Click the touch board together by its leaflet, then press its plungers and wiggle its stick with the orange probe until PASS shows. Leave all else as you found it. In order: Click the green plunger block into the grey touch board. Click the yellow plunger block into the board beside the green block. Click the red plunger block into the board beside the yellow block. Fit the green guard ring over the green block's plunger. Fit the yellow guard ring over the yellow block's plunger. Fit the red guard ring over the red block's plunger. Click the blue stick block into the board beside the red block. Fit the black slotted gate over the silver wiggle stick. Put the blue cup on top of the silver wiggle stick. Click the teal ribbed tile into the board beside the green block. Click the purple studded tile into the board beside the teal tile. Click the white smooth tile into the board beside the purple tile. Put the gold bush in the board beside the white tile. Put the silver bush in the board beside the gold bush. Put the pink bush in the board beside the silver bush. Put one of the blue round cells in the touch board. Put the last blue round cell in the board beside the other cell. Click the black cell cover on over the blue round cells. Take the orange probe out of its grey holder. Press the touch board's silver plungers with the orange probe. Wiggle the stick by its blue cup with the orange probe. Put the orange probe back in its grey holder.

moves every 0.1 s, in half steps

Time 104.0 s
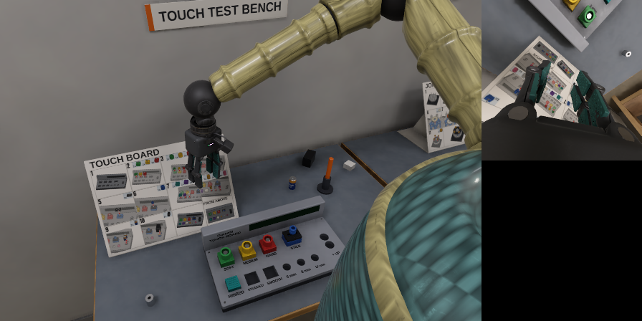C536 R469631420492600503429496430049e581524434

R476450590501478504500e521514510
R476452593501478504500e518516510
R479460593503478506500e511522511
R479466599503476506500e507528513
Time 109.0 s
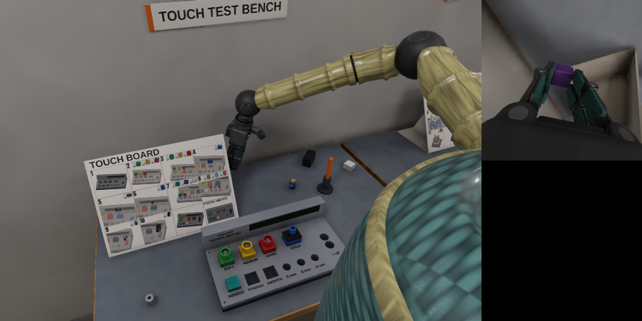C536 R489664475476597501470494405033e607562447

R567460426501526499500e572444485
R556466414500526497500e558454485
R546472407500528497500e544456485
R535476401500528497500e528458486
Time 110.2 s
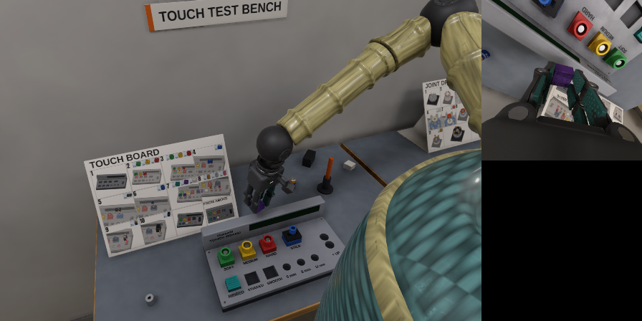C536 R506655410485597517420498441033e613540442

R494518391500526497500e414508506
R491524394499524499500e408516506
R488532397500524500500e402528506
R488540402500522500500e397540503
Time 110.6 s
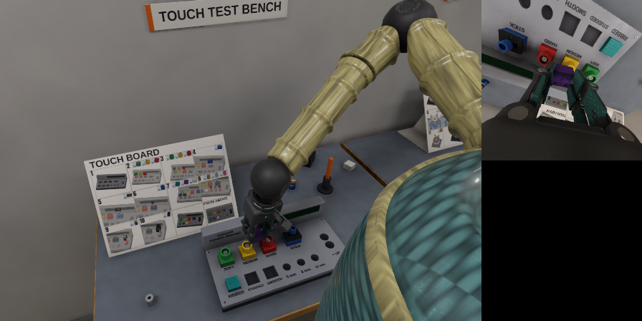C536 R505661387490597520410499457033e593543443

R487550407500520500500e390552499
R487556421499516499500e402558497
R489558438499512499500e421562496
R493550465
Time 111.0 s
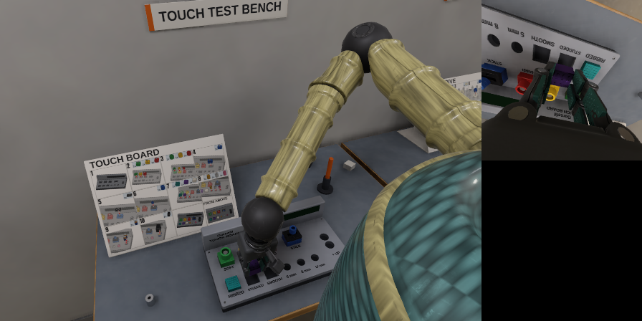C536 R502673371493598520406500467033e571556443

R499540484
R500524494
R500508497
R500502500
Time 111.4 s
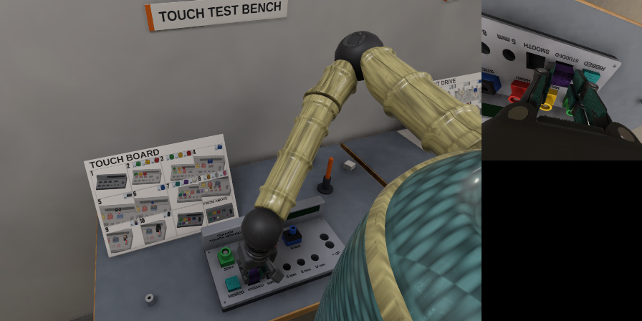C536 R502677370493598520406500467033e568560442

hold
R500500500
hold
hold
R501502501498500510500
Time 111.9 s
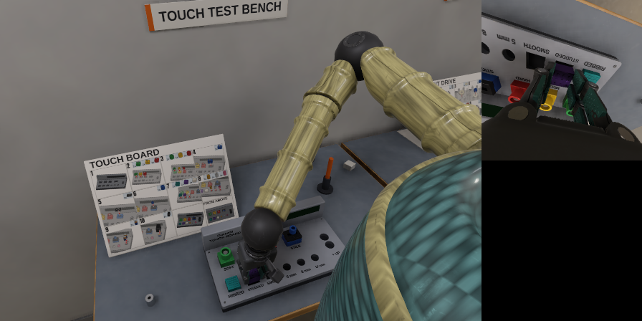C536 R502677370492598520406499467033e568560443

R503506500496498518500
R504512501497498514500
R503516500
R499518499
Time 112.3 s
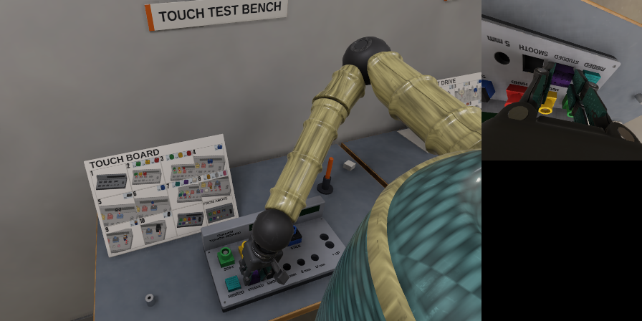C536 R503680370484597518406491466033e574564444

R499518499
R500510500
hold
hold
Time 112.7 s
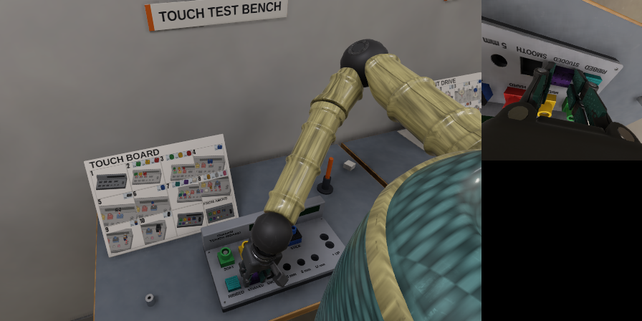C536 R503681370484597518406491466033e573566444

R501504501500500500511
hold
hold
R500502500
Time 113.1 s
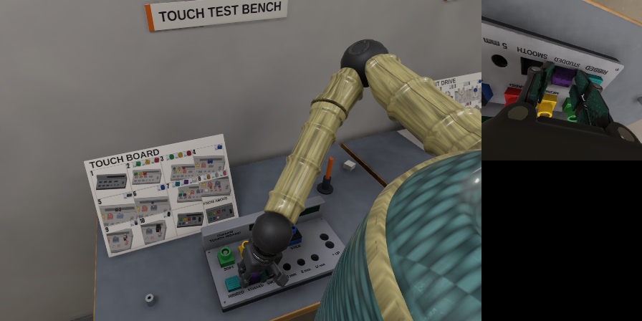C536 R503682370484597518406491466043e573566444

R499486501e510498502
R499458501e513472499
R500430500e516442496
R500414497e518428493
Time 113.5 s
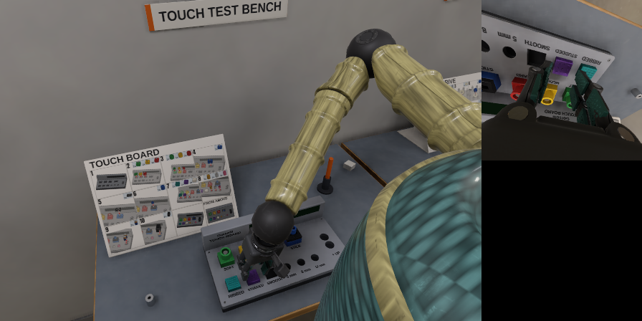C536 R503671371484597518406491466044e575560444

R500410497e526428492
R500414500e527430490
R500436500e520448492
R499470499
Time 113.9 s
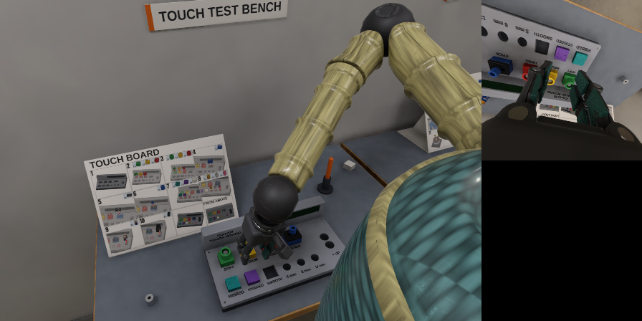C536 R503655370484597518406491466044e580545442

hold
hold
hold
B498500495
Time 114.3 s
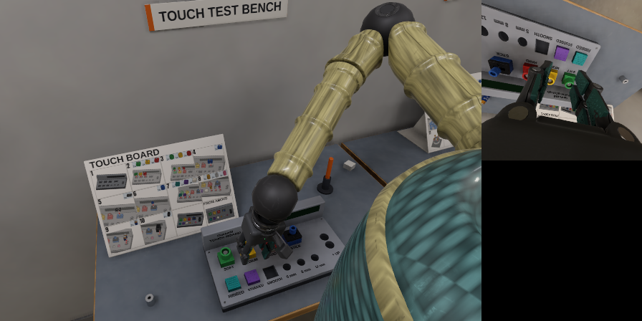C536 R503655370484597518406491466044e580545442

B490500481
R501498499 B481501463
R506496497 B475501448
B473502444
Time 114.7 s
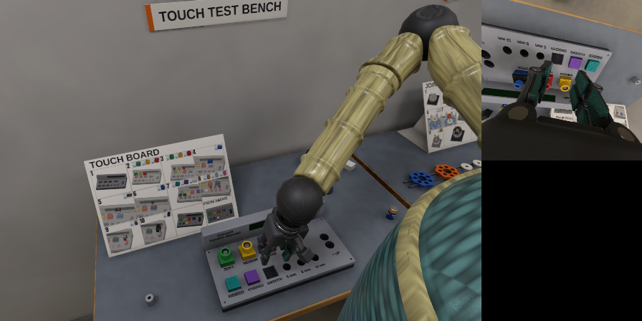C536 R518655369486597520403491477044e599545433

B475501449
B481501465
B491500484
R494502501
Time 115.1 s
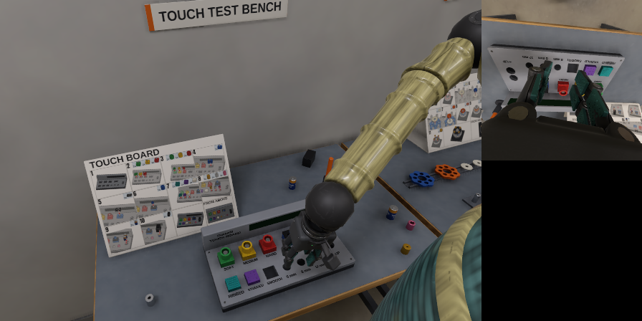C536 R529655366488597521401491486044e620545421

hold
hold
hold
hold
